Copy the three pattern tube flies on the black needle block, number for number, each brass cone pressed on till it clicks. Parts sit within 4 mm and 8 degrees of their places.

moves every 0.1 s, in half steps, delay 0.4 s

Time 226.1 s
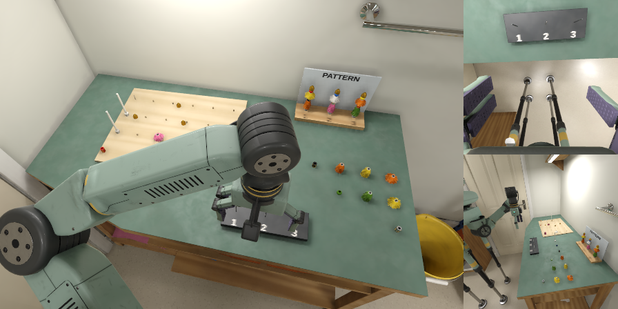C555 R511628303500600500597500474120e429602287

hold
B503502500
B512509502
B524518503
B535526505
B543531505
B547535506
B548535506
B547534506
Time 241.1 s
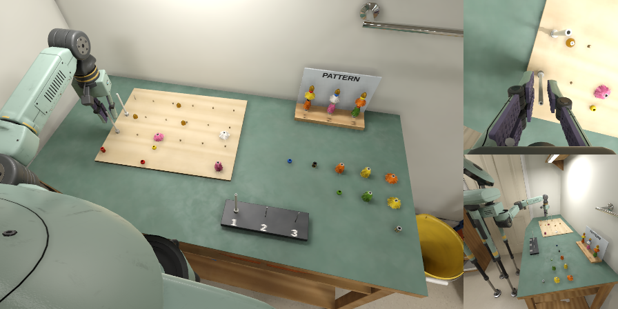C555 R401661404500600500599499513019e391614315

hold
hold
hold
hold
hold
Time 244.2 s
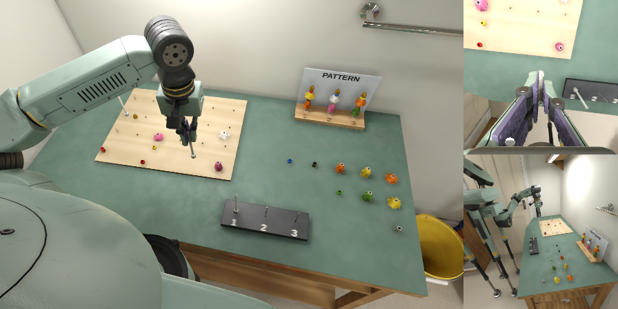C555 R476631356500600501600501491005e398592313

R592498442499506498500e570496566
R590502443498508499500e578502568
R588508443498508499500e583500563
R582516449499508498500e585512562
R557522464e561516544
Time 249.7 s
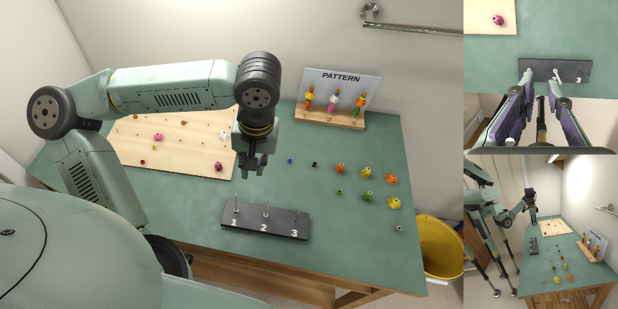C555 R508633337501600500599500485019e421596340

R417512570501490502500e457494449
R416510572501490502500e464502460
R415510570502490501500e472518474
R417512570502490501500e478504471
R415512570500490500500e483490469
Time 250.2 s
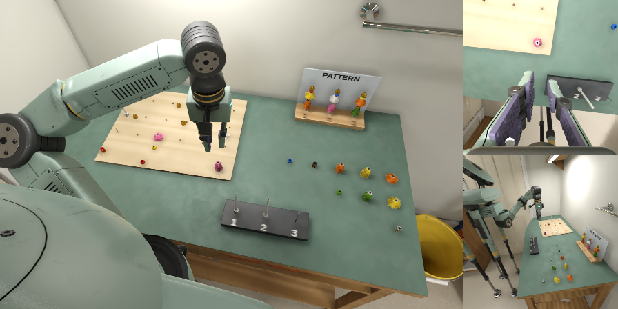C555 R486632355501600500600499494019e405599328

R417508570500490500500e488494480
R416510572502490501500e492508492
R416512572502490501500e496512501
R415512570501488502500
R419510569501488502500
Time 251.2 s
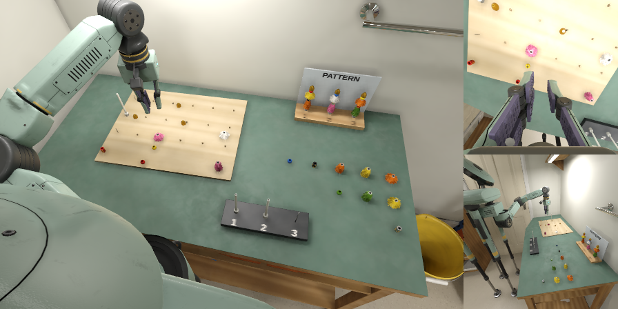C555 R441637393501600499599499513019e397602319

R419520569501490502500
R425528566502490501500
R433534559503490503500
R452536544503492503500
R474532526
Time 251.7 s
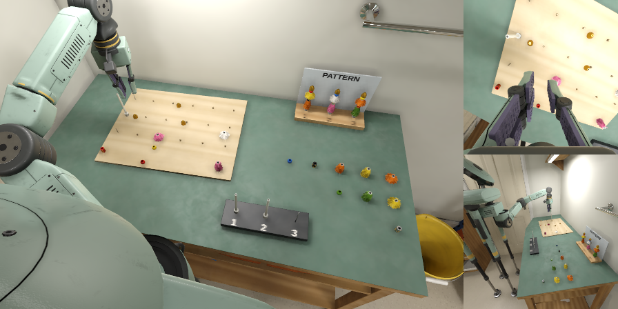C555 R421640409501600500598499521019e402605327

R489520511501498502500
R497508505
hold
hold
R501530498
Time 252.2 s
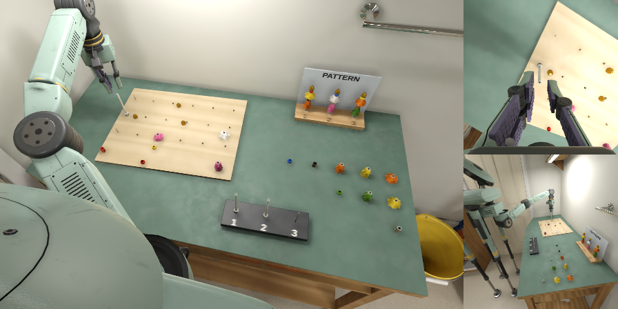C555 R404648424501600500596499529019e409609337

R503558495
R501556498
R502534499
R502518499
R500512500
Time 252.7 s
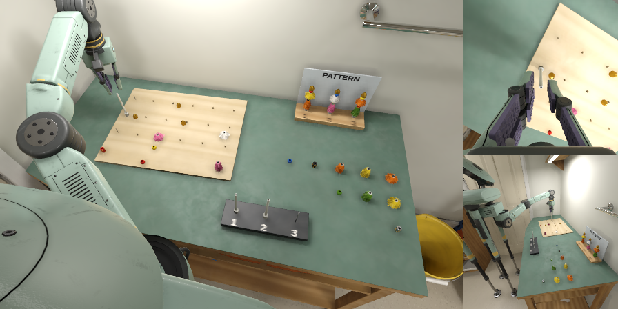C555 R404651424500600500596500529019e409611337

hold
hold
R500500500500500500481
hold
hold
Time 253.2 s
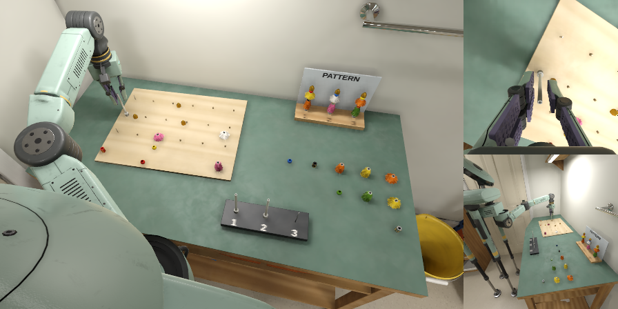C555 R404661424500600500596500529019e406615335

hold
hold
hold
hold
hold
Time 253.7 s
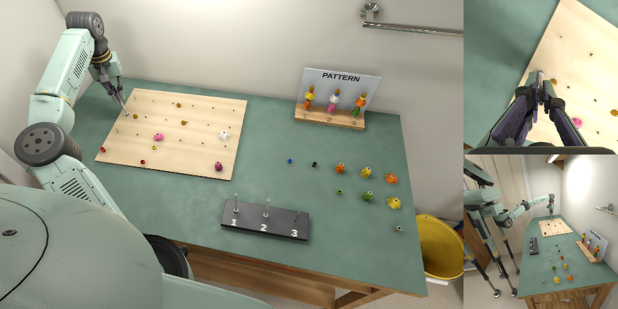C555 R404661424500600500596500530005e406615335

R499490498
R499478498
R500462500
R502450499
R514436490500502500500
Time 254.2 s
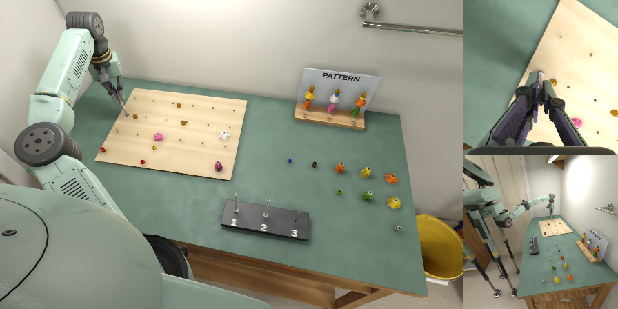C555 R404661424500600500596500530005e406615335

R530428480500504500500
R550436462500506500500
R569450448500508500500
R579462439500510500500
R585472438498510499500
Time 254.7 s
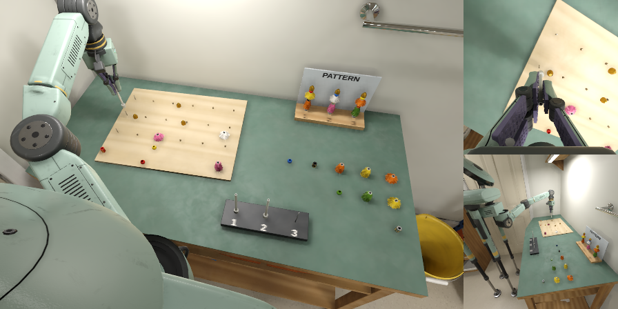C555 R406648422500600500596500529005e408610335

R588482435498508499500
R586488435498508499500
R588490433498510499500
R588492435497510497500
R590494434497510497500
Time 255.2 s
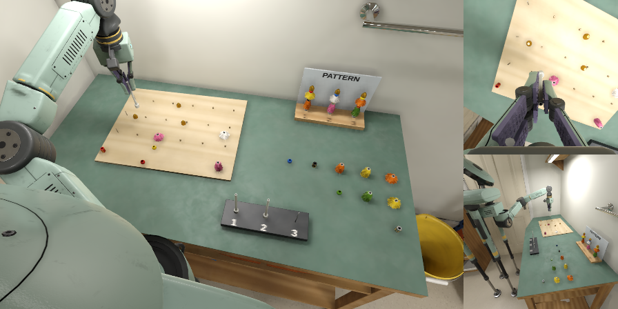C555 R426636408499600501598501521005e402603326

R590494434498510499500
R590494434498510499500
R588494435499508498500
R589494437499508498500e514480507
R591494436498510499500e520478511
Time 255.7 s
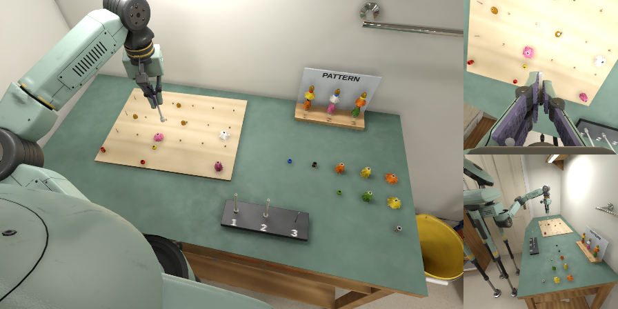C555 R449634390499600501599501512005e399600321

R590492434498510499500e523478515
R590492434499510498500
R588492435499510498500
R590494434498510499500
R590494434498510499500
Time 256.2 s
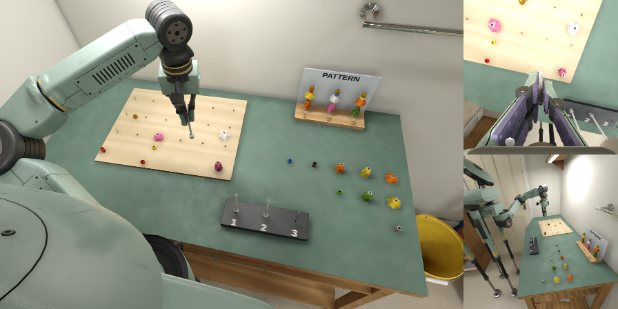C555 R473632373499600501600501504005e402596322

R591494436499510498500e552496546
R589494437499508498500e557498549
R590494434498508499500e566500553
R590494434498510499500e576500552
R589496437499510498500e580496545
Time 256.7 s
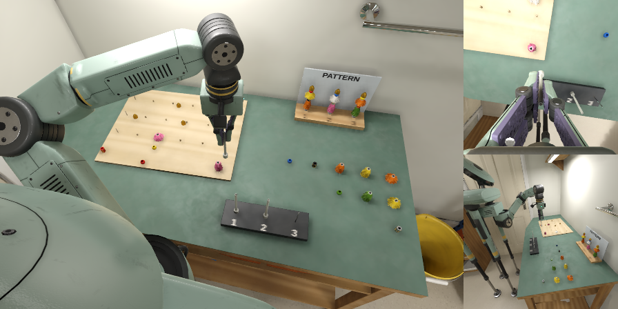C555 R496630355499600501600501495005e412589328

R590498434499510498500e592502548
R588502435499510498500e595506545
R585510438499510498500e601516543
R576516444499508498500e591512531
R555524458499506498500
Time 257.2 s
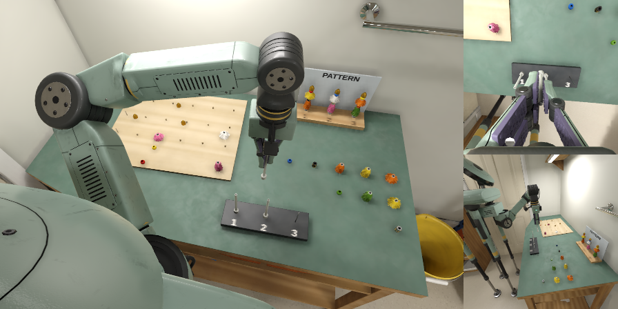C555 R518629340499600500599501487005e430588341

R531526477499504498500
R514518490499504498500
hold
hold
hold
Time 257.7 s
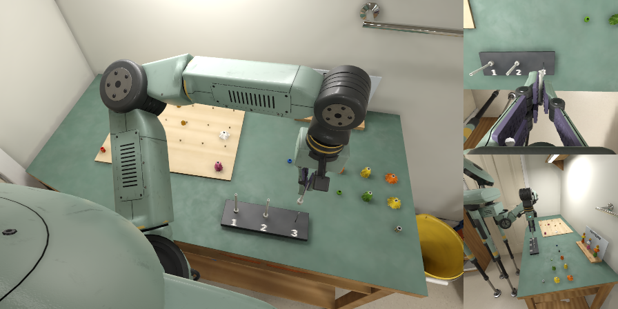C555 R539633324500600500598500479005e454590350

R498516501
R498532501
R500536500
R500532500
R500522500
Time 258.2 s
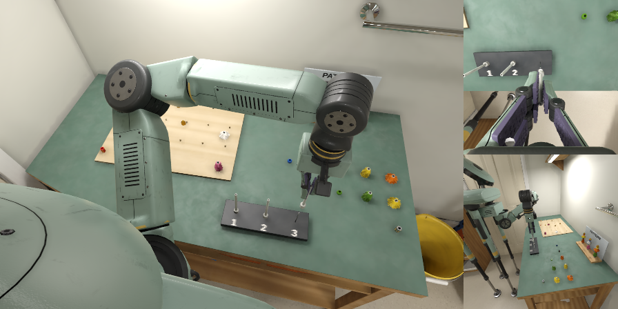C555 R540635323500600500598500478005e456590351

R500516500
R500514500
R500514500
hold
hold
